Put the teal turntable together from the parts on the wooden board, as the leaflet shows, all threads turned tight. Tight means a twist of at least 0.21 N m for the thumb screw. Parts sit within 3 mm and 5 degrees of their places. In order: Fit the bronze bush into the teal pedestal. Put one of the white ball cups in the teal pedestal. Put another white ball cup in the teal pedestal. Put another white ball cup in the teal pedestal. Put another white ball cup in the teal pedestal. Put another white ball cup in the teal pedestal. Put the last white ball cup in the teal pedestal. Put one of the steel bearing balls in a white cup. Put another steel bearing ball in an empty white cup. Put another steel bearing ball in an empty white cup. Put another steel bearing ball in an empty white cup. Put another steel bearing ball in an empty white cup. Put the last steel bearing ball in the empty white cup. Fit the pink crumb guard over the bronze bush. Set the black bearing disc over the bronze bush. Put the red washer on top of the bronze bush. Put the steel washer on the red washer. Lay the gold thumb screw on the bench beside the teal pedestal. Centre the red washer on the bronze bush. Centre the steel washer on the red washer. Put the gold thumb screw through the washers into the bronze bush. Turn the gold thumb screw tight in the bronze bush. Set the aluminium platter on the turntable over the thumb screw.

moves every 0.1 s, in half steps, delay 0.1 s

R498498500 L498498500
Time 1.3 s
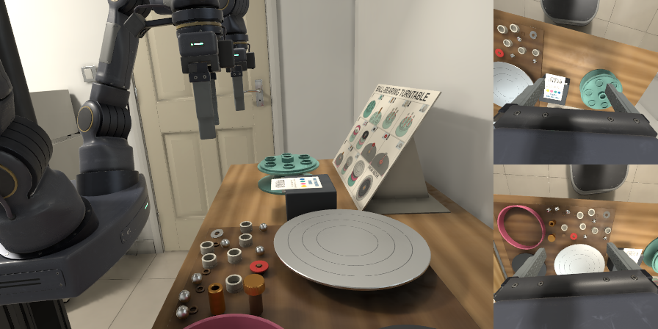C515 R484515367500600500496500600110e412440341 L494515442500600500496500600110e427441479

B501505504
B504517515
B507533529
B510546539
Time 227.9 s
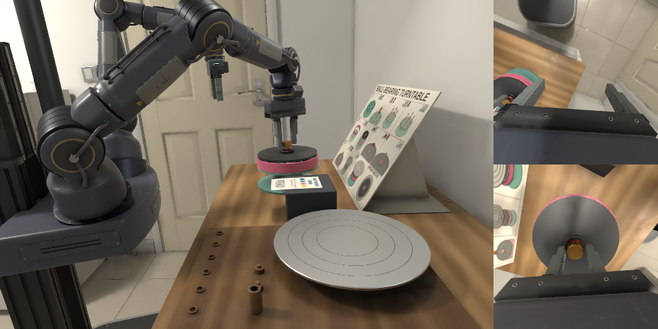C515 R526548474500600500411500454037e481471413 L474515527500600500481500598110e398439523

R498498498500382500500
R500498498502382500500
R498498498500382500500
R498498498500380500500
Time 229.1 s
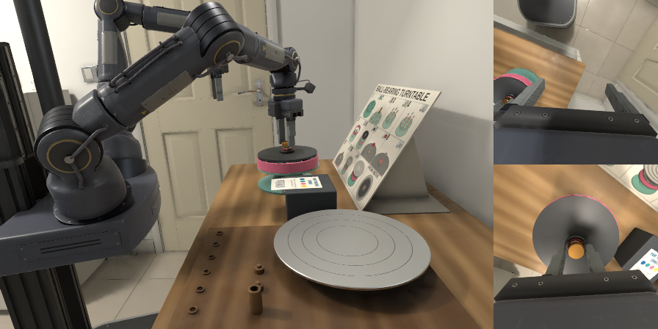C515 R526548475500600500547500412033e485477408 L474515527500600500481500598110e398439523

R498498500
hold
R498498500500508500500
R498498500500546500500
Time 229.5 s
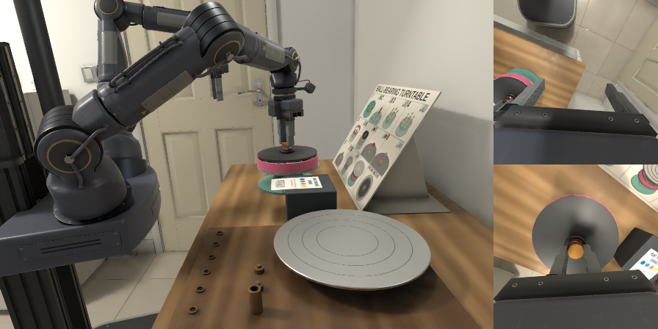C515 R526548474500600500547500411028e485477408 L474515527500600500481500598110e398439523

R498498500500590500500e496494506
R498498500500612500500
R498498498500618500500
R498498498500620500500
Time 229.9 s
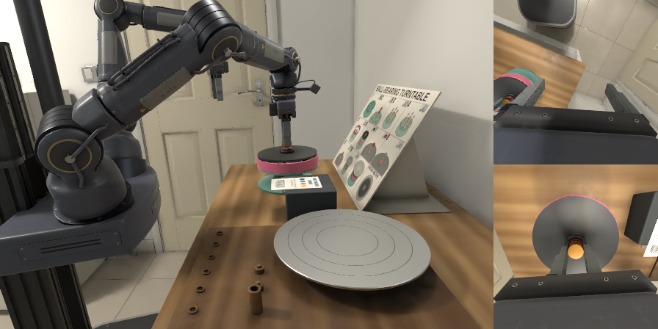C515 R526548474500600500487500401028e484476409 L474515527500600500481500598110e398439523

R498498498500620500500
R498498498500620500500
R498498498500620500500
R498498498500620500500
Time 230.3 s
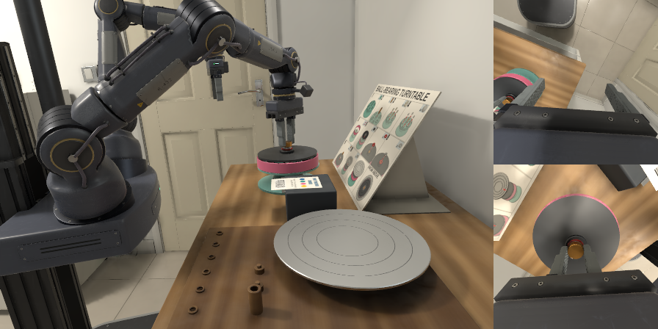C515 R526548475500600500417500444028e481472412 L474515527500600500481500598110e398439523

R498498498500616500500
R498498498500620500500
R498498498500620500500
R498498498500620502500e490494516
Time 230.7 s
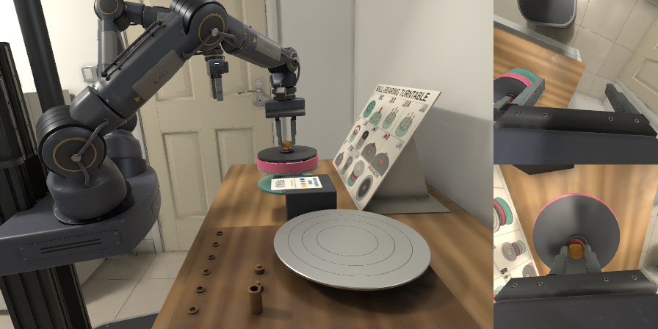C515 R526548475500600500403500524028e478468415 L474515527500600500481500598110e398439523

R496498498500618502500
R496498498500620500500
R496498498500620500500
R496498498500618500500
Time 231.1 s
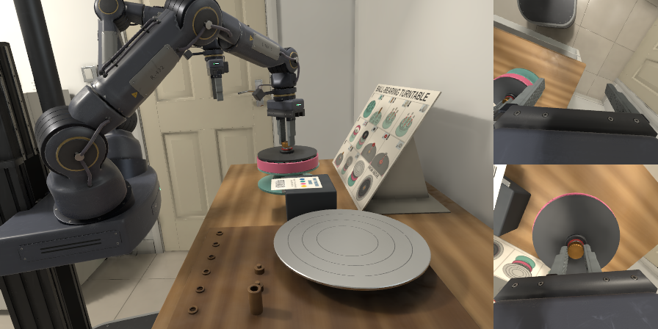C515 R526548475501600500453500588028e475466419 L474515527500600500481500598110e398439523

R496498498500618502500
R496498498500620502500
R496498498500620500500
R496498500500618500500
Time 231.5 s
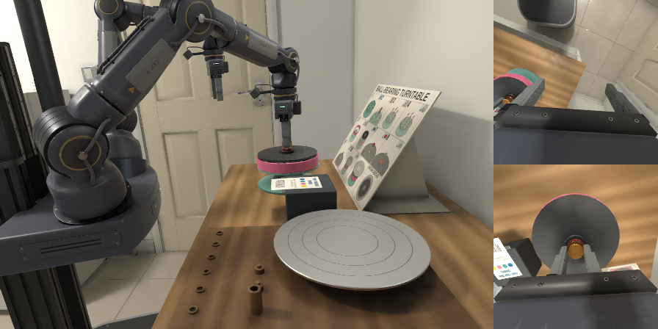C515 R526548474500600500542500591028e471464424 L474515527500600500481500598110e398439523

R496498500500620500500
R496498500500618500500
R496498500500618500500
R496498500500616500500e488500520
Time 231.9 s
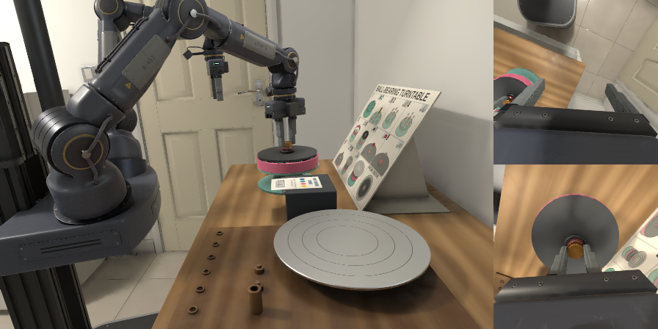C515 R526548474500600500596500528028e467463430 L474515527500600500481500598110e398439523

R498498500502612500500
R498498500502574500500
R498498500500530500500
hold
